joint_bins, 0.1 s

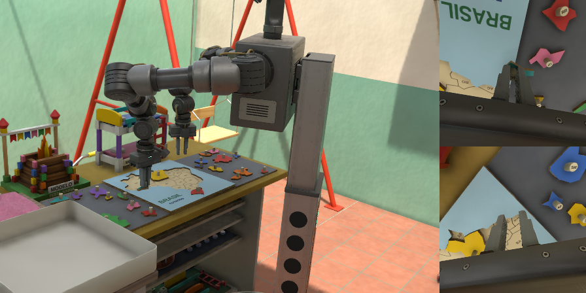R joints 78 38 -110 107 -67 -17 32, 440 -263 83, 0 0 -100, -81 -58 0, 21. L joints 85 14 -120 102 -60 -12 -29, 443 122 82, 0 0 -100, 43 90 0, 10. Torso joints 813. Base. Camera -234 1707 798, 24 -92 -31, -96 -27 7

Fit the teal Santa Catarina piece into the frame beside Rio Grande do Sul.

128 139 127 130 130 127 119 48 126 118 130 132 124 124 137 0 128 128 128 128
